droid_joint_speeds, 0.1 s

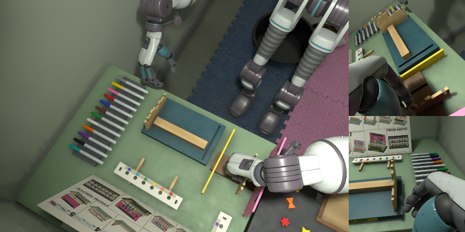R joints -3 23 18 125 47 -72 26, 473 -318 79, 1 54 -84, 97 -22 -13, 50, tips 22 23 153, 30 93 155, 6 93 154. L joints 54 33 -46 99 63 -85 -38, 627 102 94, -2 25 -97, -11 96 25, 3, tips 22 -44 153, 30 -67 154, 6 -68 155. Torso joints 525. Camera 927 47 1147, -30 -22 -93, -57 82 -1

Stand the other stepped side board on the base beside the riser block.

[0.00, 0.00, 0.00, 0.00, 0.00, 0.00, 0.00, 0.58, 0.000, 0.000, 0.000, 0.000, 0.000, 0.000, 0.000, 0.000, 0.000, 0.05, 0.01, 0.03, 0.06, 0.04, -0.08, 0.06, 1.00, 0.000, 0.000, 0.000, 0.000, 0.000, 0.000, 0.000, 0.000, 0.000, 0.000]
